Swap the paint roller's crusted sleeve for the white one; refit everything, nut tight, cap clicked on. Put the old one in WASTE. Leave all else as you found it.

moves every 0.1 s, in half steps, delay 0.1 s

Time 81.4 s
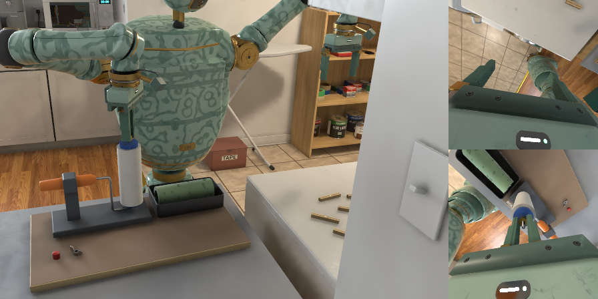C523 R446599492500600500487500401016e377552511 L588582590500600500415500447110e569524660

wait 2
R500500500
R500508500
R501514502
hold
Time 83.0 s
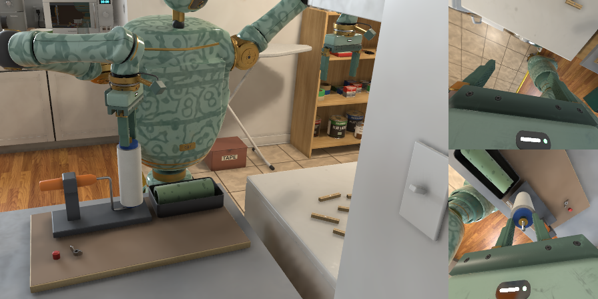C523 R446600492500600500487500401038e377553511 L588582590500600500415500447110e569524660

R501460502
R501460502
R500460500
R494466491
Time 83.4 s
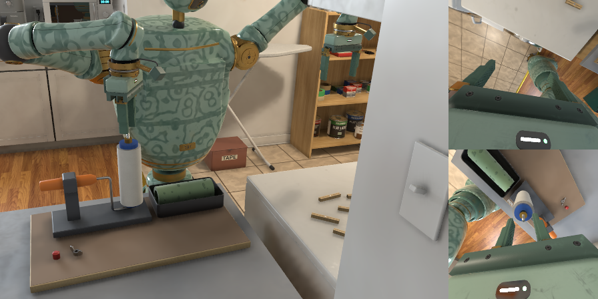C523 R446592492500600500487500401038e378549511 L588582590500600500415500447110e569524660

R488476478499504502500
R478486456498508501500
R466500435500514500500
R460524424500518500500
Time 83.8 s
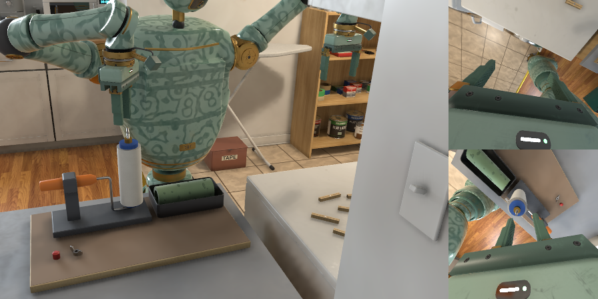C523 R443586487500600500485500401038e378547512 L588582590500600500415500447110e569524660

R462554430500518500500
R467576439498518501500
R471588448498516501500
R475594453498516501500
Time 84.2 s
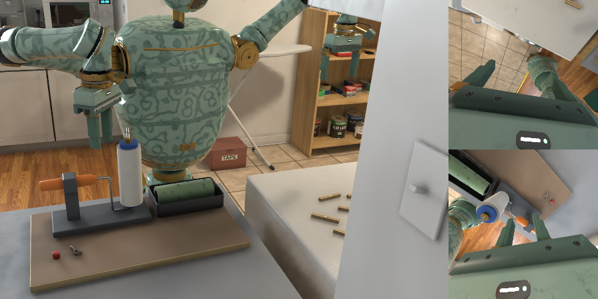C523 R435597471500600500471500404038e376553511 L588582590500600500415500447110e569524660

R477596454498516501500e499538490
R477594454500514500500e503532489
R475594455499514498500
R478594456498514499500
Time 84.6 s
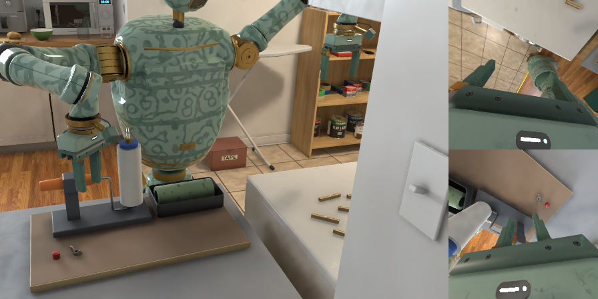C523 R429617461500600501460500408038e376561509 L588582590500600500415500447110e569524660

R478590456498516501500
R482576464498512501500
R487554475498508499500
R492532488498506499500
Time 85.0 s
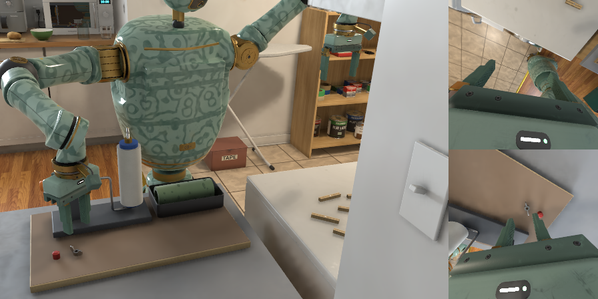C523 R424636451499600501451500413038e380569506 L588582590500600500415500447110e569524660

R497514497
hold
R500498500500500500500
hold
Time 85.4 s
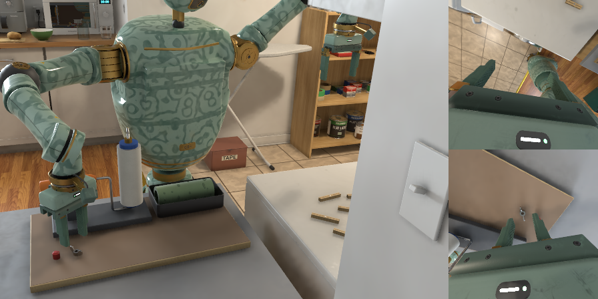C523 R423641450500600500448500414038e380571505 L588582590500600500415500447110e569524660

R500500500
hold
hold
hold
R501516502
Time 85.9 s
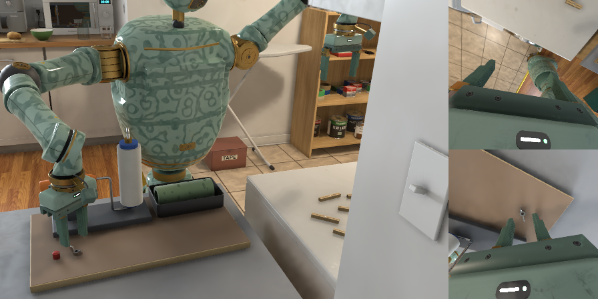C523 R423641450500600500448500414038e381571505 L588582590500600500415500447110e569524660

R501532502
R501538502
R501536502
R501520502
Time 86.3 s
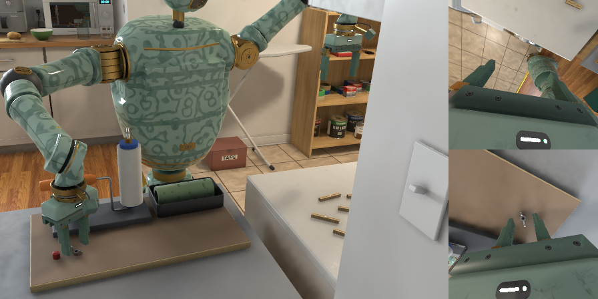C523 R423648450500600500448500414038e381574505 L588582590500600500415500447110e569524660

hold
R500500500
R500500500500500500462
hold
hold
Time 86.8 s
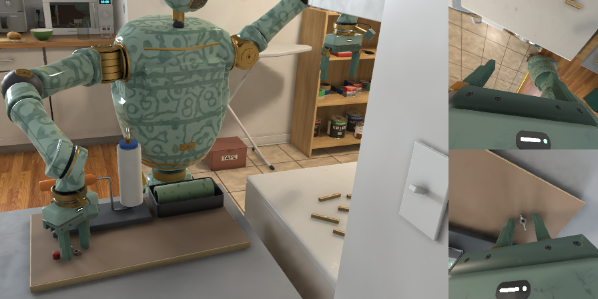C523 R424650450500600500448500414033e382575505 L588582590500600500415500447110e569524660

hold
hold
hold
R498480501
R501456502
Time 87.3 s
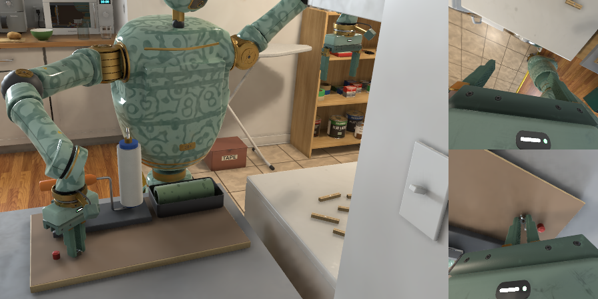C523 R424649450500600500448500414013e382575505 L588582590500600500415500447110e569524660

R503430510500494500500
R504410515500486500500
R508398521500482500500
R508394523501482502500
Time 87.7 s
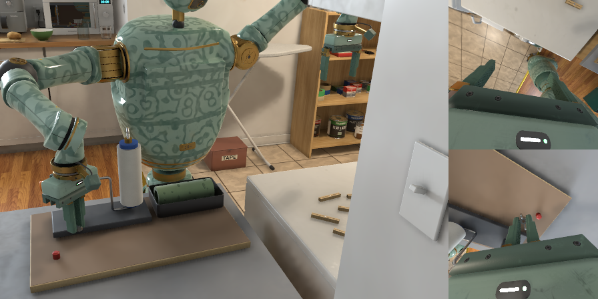C523 R425632452500600499454499411013e379569506 L588582590500600500415500447110e569524660

R509394525502480501500
R511394524502480501500
R511394526501480502500
R513394532500478500500e504444514
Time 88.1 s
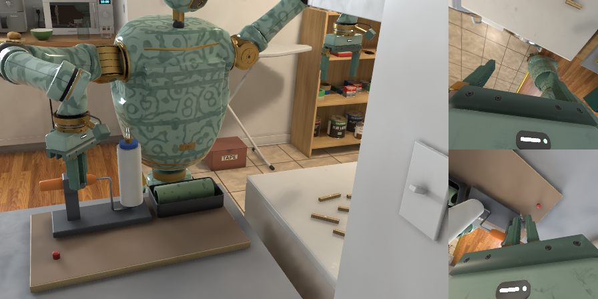C523 R427609457500600499468499405013e377559509 L588582590500600500415500447110e569524660

R518404545502476499500e502446516
R527414559502476501500e502460514
R533438576501476502500e495472514
R539460589500476500500
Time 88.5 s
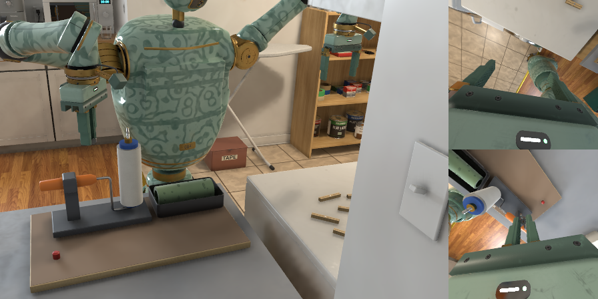C523 R432589468500600499486499401013e377549512 L588582590500600500415500447110e569524660

R540480593502478499500
R539494589504480499500
R532498570502486499500
R521500548502490499500
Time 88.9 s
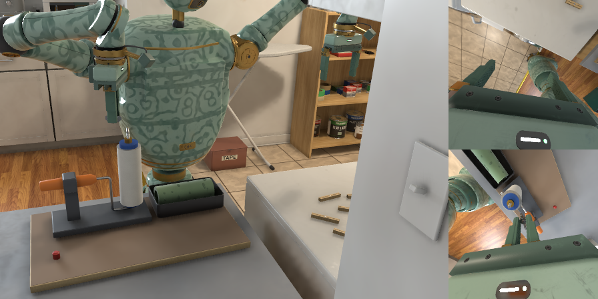C523 R441585487500600499502499400013e376546514 L588582590500600500415500447110e569524660

R511500526
hold
hold
R500500500
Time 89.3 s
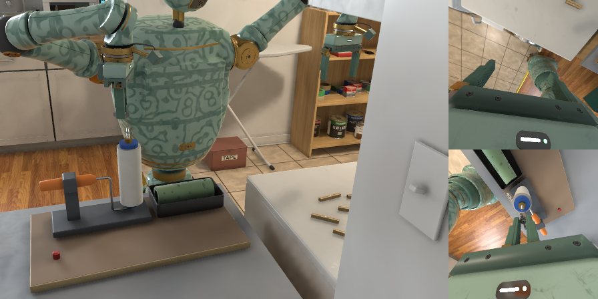C523 R443585492500600500505500400013e376546514 L588582590500600500415500447110e569524660

hold
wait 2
R511508501
R519516503
R515516502
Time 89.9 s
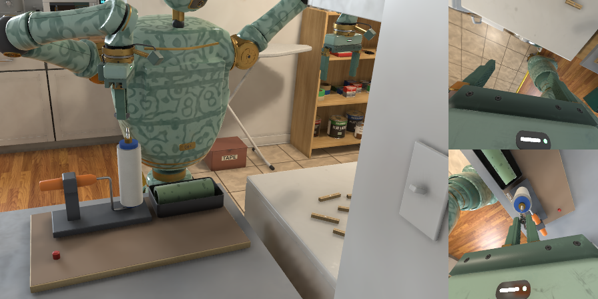C523 R444586492500600500505500400013e377546513 L588582590500600500415500447110e569524660

R509512502
R502512501
R499514502
R498514501
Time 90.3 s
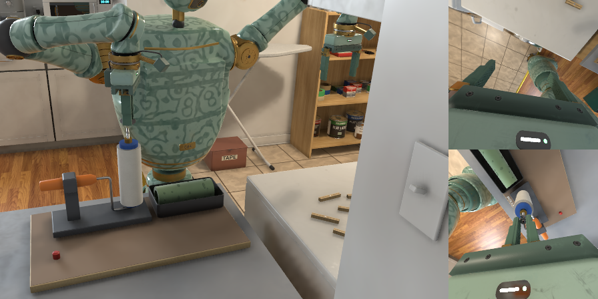C523 R446589492500600500505500400013e379547512 L588582590500600500415500447110e569524660

R500510500
R500508500
hold
hold
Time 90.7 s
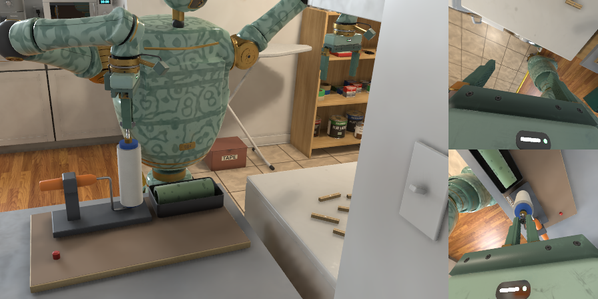C523 R446591492500600499505499400013e378548512 L588582590500600500415500447110e569524660

R500500500
R501490502
R501488502
R502494501
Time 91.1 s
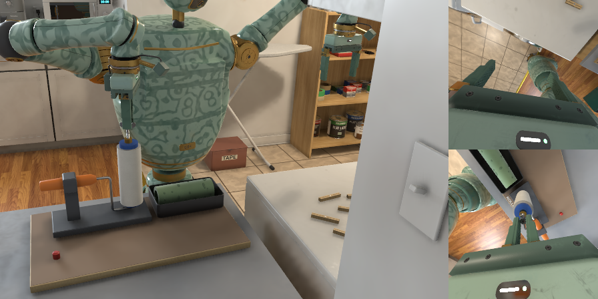C523 R446591492500600500505500400013e378548512 L588582590500600500415500447110e569524660

R502502501
R500506500
R498506501
R498508501
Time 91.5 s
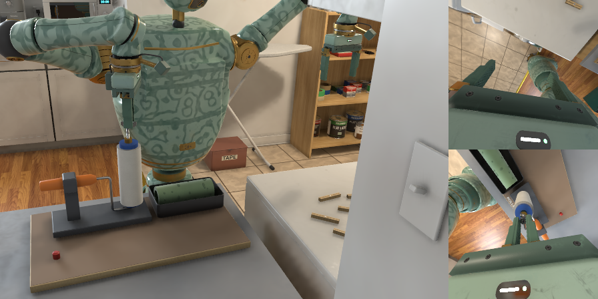C523 R447591492500600500505500400013e379548512 L588582590500600500415500447110e569524660

hold
hold
R498502501
R498496501
R496494501
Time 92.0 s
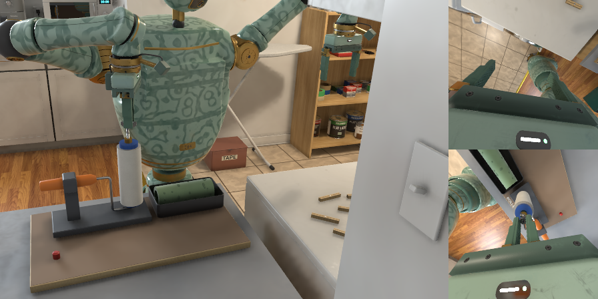C523 R447591492500600500505500400013e379548512 L588583590500600500415500447110e570524660

R494496502
R496502501
R498506501
R500506500
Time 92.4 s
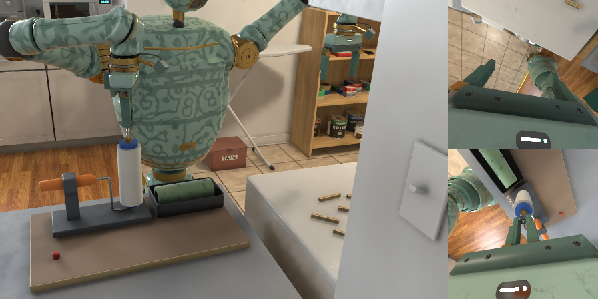C523 R446591492500600500505500400013e378548512 L588582590500600500415500447110e569524660

R500506500
R498506501
hold
hold
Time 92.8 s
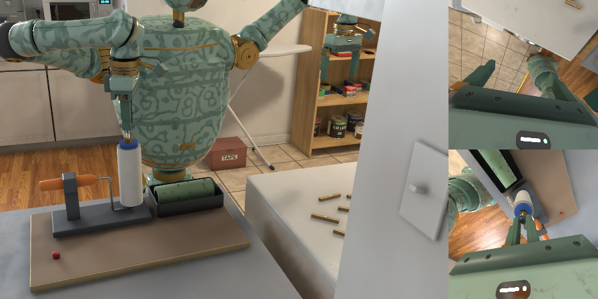C523 R446592492500600500505500400013e378549512 L588582590500600500415500447110e569524660

hold
R501506502
R501516502
R498520501
R498518501
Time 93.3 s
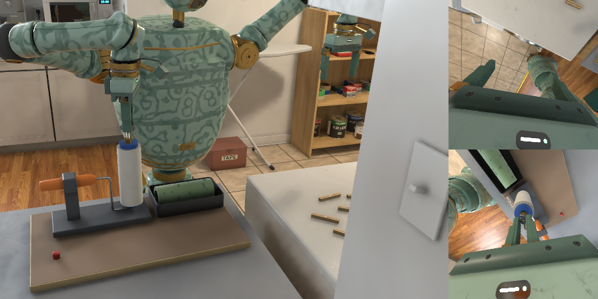C523 R446594492500600500505500400013e378549511 L588582590500600500415500447110e569524660

hold
R499502502
hold
hold
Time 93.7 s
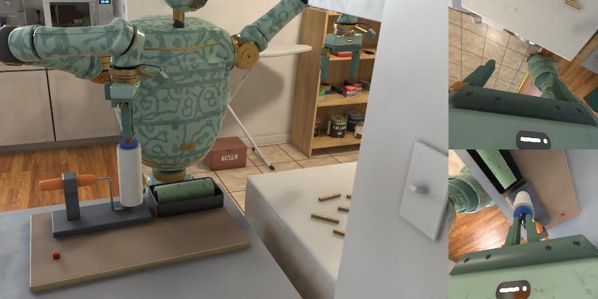C523 R446596492500600500505500400013e377551511 L588582590500600500415500447110e569524660

R499498502500500500527
hold
hold
R500500500
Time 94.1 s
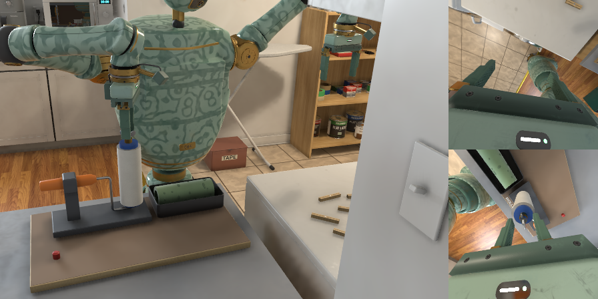C523 R446596492500600500505500400040e377551511 L588582590500600500415500447110e569524660

R491500506500498500500
R476500517500492500500
R469498523500488500500
R473498524500488500500
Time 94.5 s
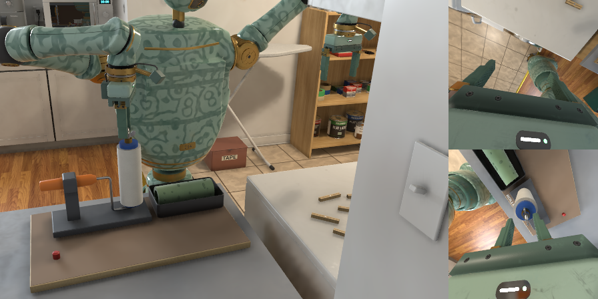C523 R442596494500600500509500400040e375551512 L588582590500600500415500447110e569524660

R486500525500490500500
R497500526500490500500
R509500525501488502500
R521500523502488501500
